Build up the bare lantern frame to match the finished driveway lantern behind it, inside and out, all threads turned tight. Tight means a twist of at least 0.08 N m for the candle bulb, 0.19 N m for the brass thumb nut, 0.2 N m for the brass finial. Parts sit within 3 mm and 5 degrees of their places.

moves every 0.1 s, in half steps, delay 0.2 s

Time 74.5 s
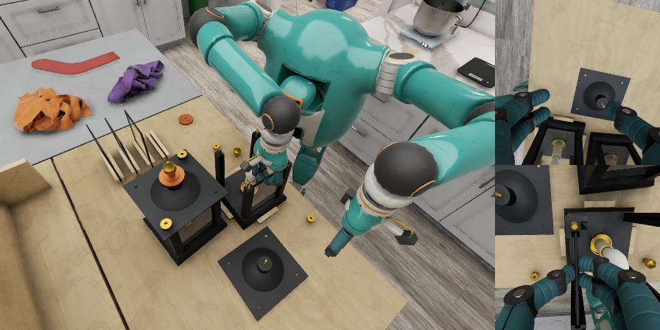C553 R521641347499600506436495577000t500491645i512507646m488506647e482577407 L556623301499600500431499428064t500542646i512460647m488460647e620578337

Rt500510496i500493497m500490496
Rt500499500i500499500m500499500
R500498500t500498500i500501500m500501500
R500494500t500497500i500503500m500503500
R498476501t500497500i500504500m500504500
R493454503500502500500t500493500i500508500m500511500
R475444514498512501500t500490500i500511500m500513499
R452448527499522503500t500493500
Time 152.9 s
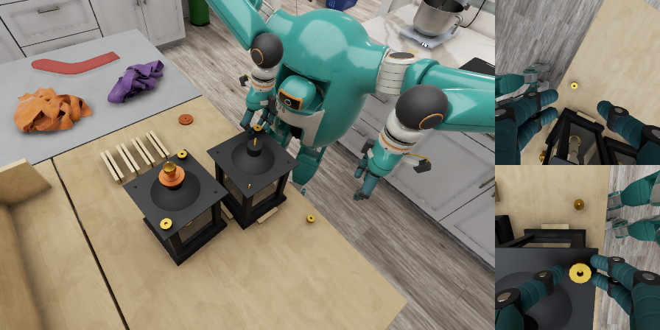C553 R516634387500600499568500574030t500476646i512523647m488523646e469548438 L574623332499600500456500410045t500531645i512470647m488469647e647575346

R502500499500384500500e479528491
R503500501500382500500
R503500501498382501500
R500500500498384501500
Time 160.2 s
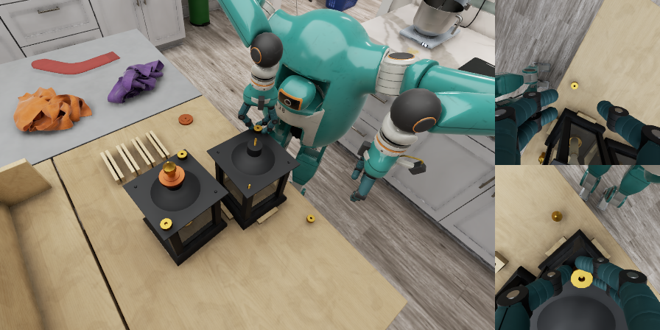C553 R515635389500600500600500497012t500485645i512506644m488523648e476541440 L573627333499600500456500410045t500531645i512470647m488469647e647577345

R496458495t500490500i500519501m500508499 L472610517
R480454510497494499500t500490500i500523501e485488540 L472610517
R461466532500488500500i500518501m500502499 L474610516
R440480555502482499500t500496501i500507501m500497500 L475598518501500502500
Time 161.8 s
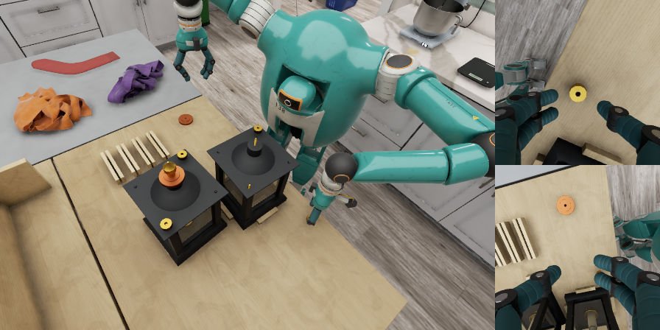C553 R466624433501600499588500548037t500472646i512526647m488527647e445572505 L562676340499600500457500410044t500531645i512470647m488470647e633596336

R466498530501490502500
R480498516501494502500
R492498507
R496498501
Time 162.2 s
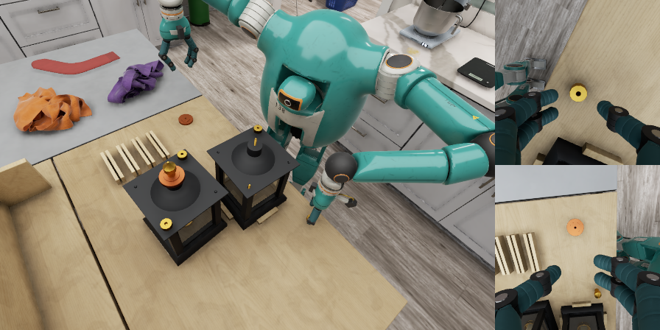C553 R454624444501600499581500558037t500472646i512526647m488527647e447582516 L562676340499600500457500410044t500531645i512470647m488470647e633596335

hold
hold
hold
L501514497t500495501i500506500m500506500
L502528495
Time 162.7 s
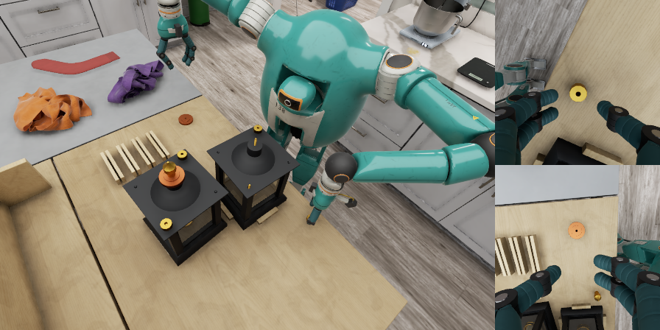C553 R453623445501600500581500559037t500472646i512526647m488527647e447583517 L562676340500600500457500410044t500531645i512470647m488470647e633596335

L502536495499498498500t500495500m500506500e490512497
L499534498t500494500i500506500m500506500e490510497
L500526500t500494500i500506500m500506500
L501518502t500494500i500506500m500506500
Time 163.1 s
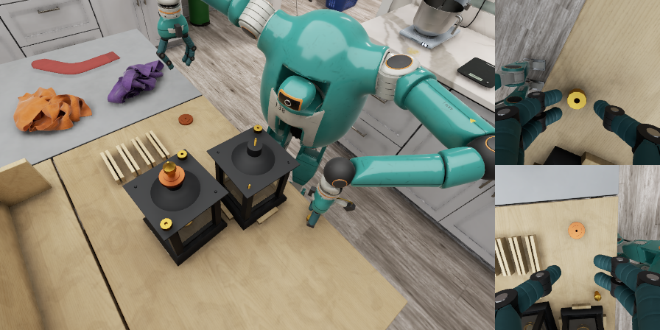C553 R453623445501600500581500559037t500472646i512526647m488527647e447583517 L562681340500600500457500410035t500527646i512475647m488475647e632598335

Lt500494500i500506500m500506500
Lt500494500i500506500m500506500
Lt500494500i500506500m500506500
Lt500496499i500504499m500503499
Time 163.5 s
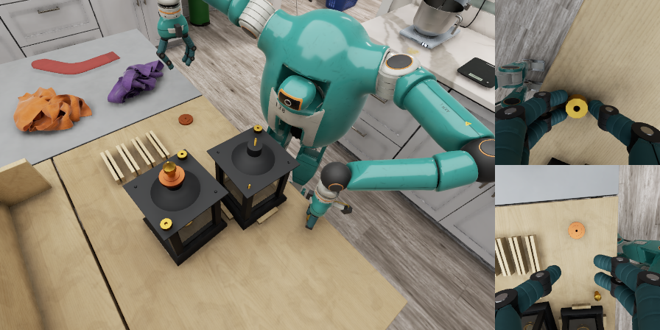C553 R453623445501600500581500559037t500472646i512526647m488527647e447583517 L562685340500600500457500410022t500520646i512481647m488482647e631600335

Lt500488495i500509496m500509496
Lt500480490i500515493m500515493
Lt500478489i500517493m500516493
Lt500482492i500515494m500513495
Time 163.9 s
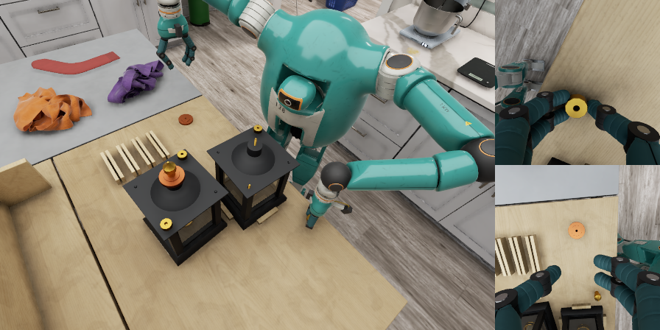C553 R453623445501600500581500559037t500472646i512526647m488527647e447583517 L562685340500600500457500410017t500518646i512483647m488484647e631600335

Lt500486494i500513495m500510496
L500494500
L499486498
L497468499500498500500
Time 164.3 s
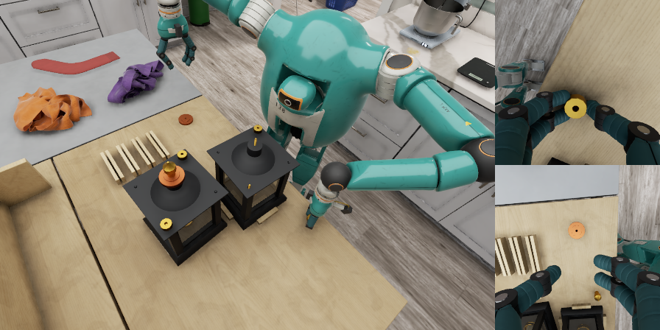C553 R453623445501600500581500559037t500472646i512526647m488527647e447583517 L562685340500600500457500410015t500517645i512483647m488485646e631600335

L491448499500494500500
L478418498500484500500
L467396498500474500500
L463390497500472500500t500484493i500514494m500512495e478448504
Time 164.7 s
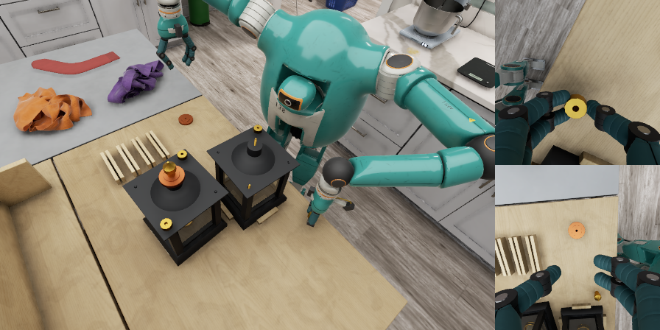C553 R453623445501600500581500559037t500472646i512526647m488527647e447583517 L561679339500600500459500409016t500517645i512483647m488485646e632596335

L463394497500472500500t500482492i500516494m500514495e474448504
L465400498500472500500t500480491i500518493m500515494e474454506
L467406498500474500500e471460507
L464408496500472500500
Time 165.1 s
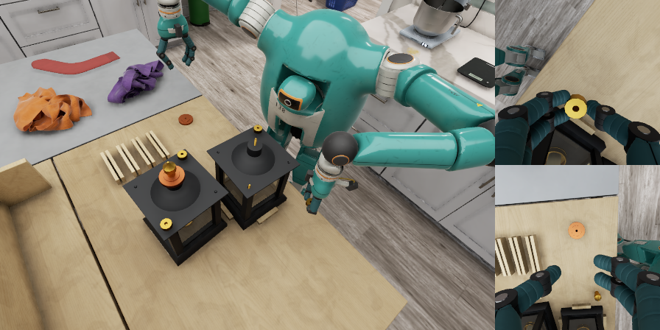C553 R453623445501600500581500559037t500472646i512526647m488527647e447583517 L554656339500600500478500402015t500517645i512483647m488485646e628586336

L459418499500468500500
L439430498500456500500
L421446496500442500500
L408464494500430500500
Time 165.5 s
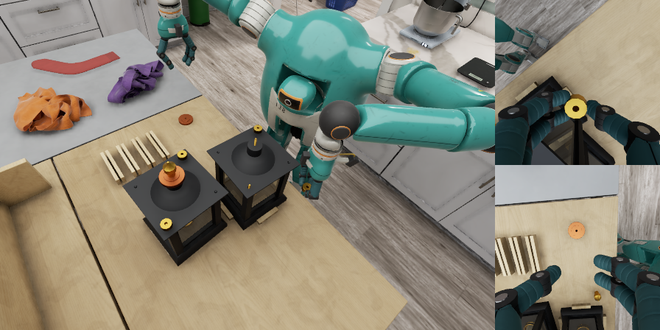C553 R453623445501600500581500559037t500472646i512526647m488527647e447583517 L546636339500600500500500400015t500517645i512484647m488485646e621578338

L402474497500424500500
L398480496500420500500
L402482497500424500500
L426490496498442501500
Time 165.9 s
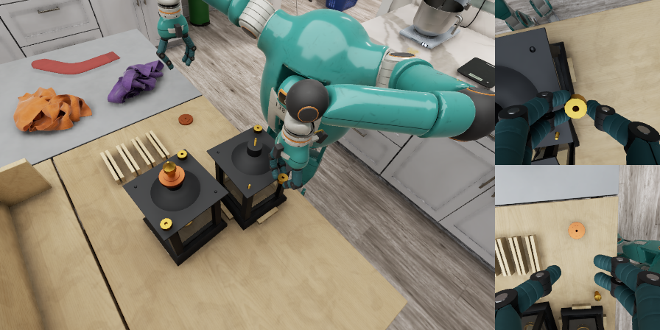C553 R453623445501600500581500559037t500472646i512526647m488527647e447583517 L527627338500600500547500412015t500517645i512484647m488485646e601573340

L454498498498464501500
R502500499 L480506499499482503500
L493506498
hold
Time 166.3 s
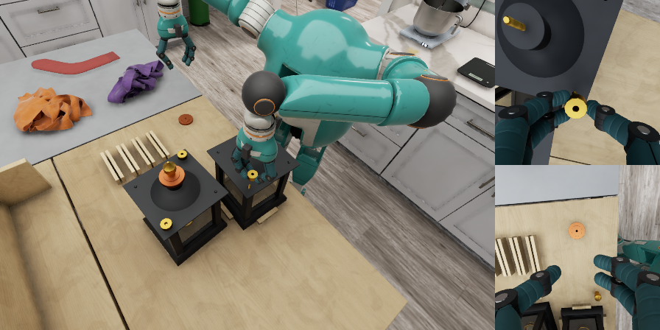C553 R453623445501600500581500559037t500472646i512526647m488527647e447583517 L510624338501600500580500440015t500517645i512484647m488485646e584572345

L500502500
hold
hold
L502506499502490499500
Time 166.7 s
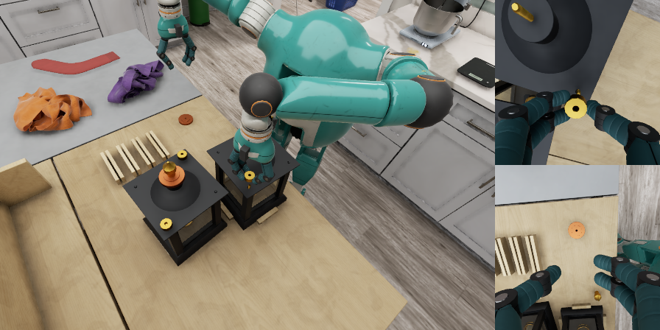C553 R453623445501600500581500559037t500472646i512526647m488527647e447583517 L510625338499600500582501443015t500517645i512484647m488485646e584573345

L504512499503476501500
L502516499503470501500
L502516499503468501500e506496498
L502518499503470501500
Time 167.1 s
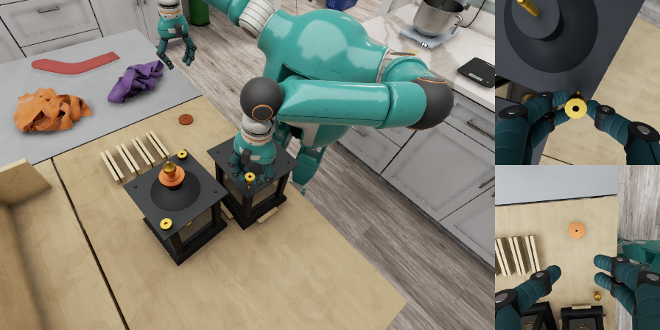C553 R453624445501600500581500559037t500472646i512526647m488527647e447583517 L510627338499600501588502452015t500517645i512484647m488485646e584573345

L502516499503476501500
L502512499501486502500
L502514499
L500514500
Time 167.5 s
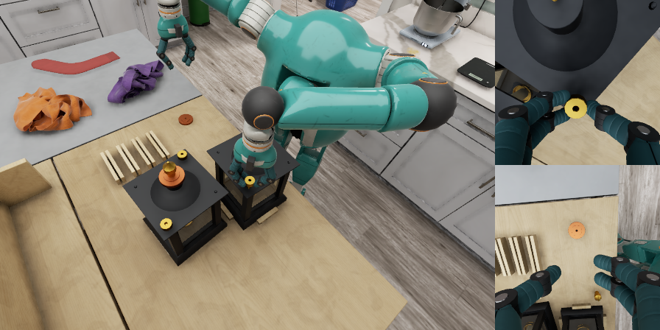C553 R453623445501600500581500559037t500472646i512526647m488527647e447583517 L510630338498600503595503470015t500517645i512484647m488485646e585573344

L500512500500506500500
L500508500500528500500
L498504501500554500500
L498504501499584498500
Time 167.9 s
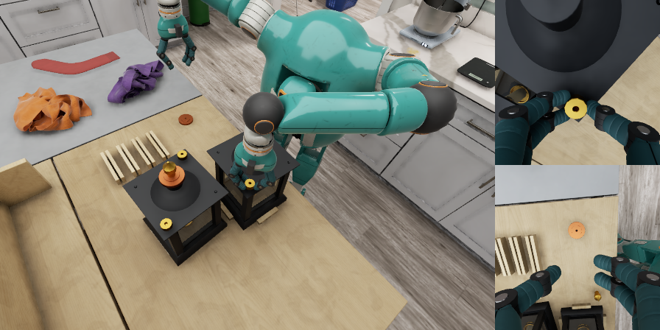C553 R453623445501600500581500559037t500472646i512526647m488527647e447583517 L510633337498600503595503468015t500517645i512484647m488485646e586574343

L497502499499608498500
L496502500502618499500
L496502501500620500500
L496502501500620500500
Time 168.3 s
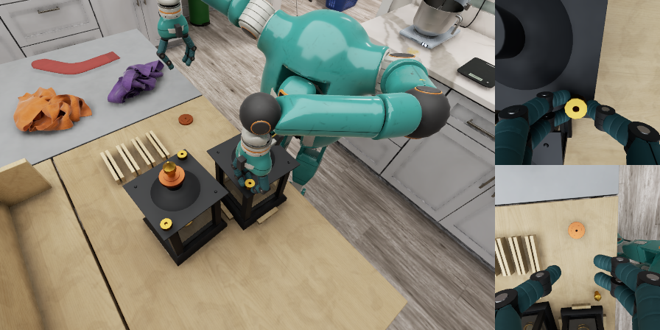C553 R453624445501600500581500559037t500472646i512526647m488527647e447583517 L510633337500600503555503417015t500517645i512484647m488486646e585577343

L496502501500620500500
L497502503500620500500
L497502503500620500500
L497502503500618500500
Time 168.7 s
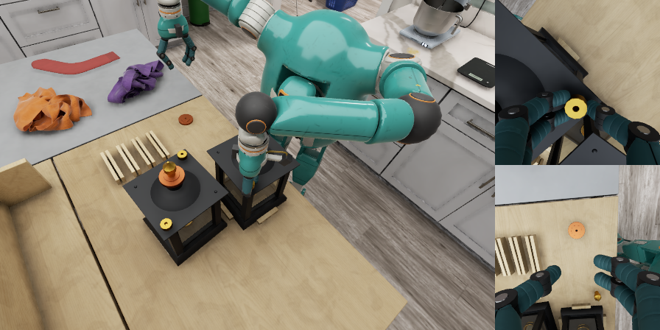C553 R453623445501600500581500559037t500472646i512526647m488527647e447583517 L510633337502600502471503404015t500517645i512484647m488486646e583580342

L497502503500618500500
L497502503500620500500
L500502504500622500500
L500502504500620500500
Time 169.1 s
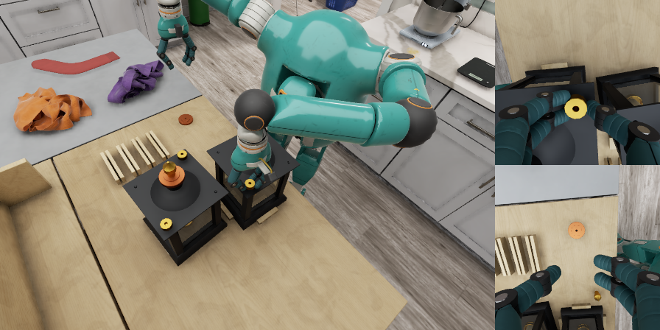C553 R453623445501600500581500559037t500472646i512526647m488527647e447583517 L510633338503600499408502461015t500517645i512484647m488486646e582583342

L500502504500618500500
L500502504500620500500
L501502502500620500500
L501502502500620500500
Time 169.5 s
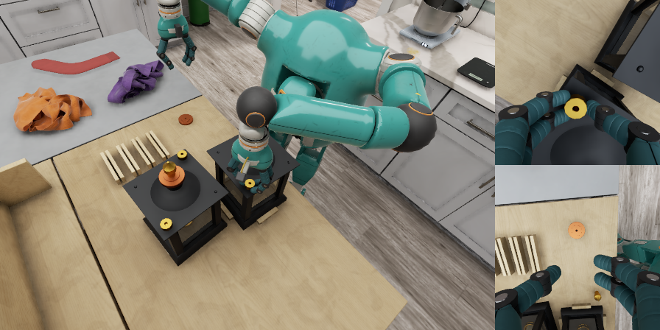C553 R453623445501600500581500559037t500472646i512526647m488527647e447583517 L510633338501600497411502546015t500517645i512484647m488486646e583585341

L501502502500620500500
L501502502500620500500e507504497
L501502502500620500500
L500502500500620500500
